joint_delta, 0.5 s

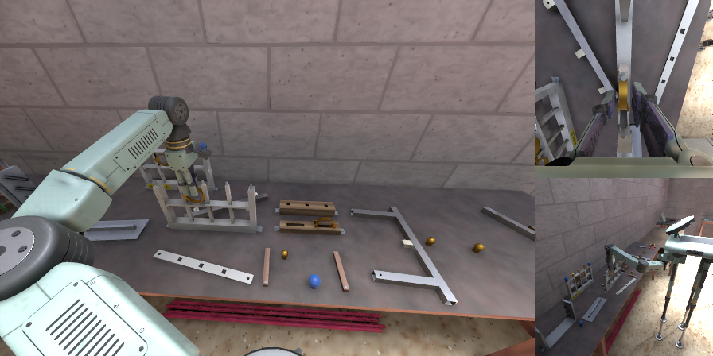R joints -74 106 76 81 75 106 78, 694 288 197, -1 0 -100, -100 -1 1, 26. Torso joints 570. Base. Head 4 35. Camera 244 6 558, 82 6 -57, 7 -100 0

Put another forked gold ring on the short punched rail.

R526545474456469541496514 B500500500
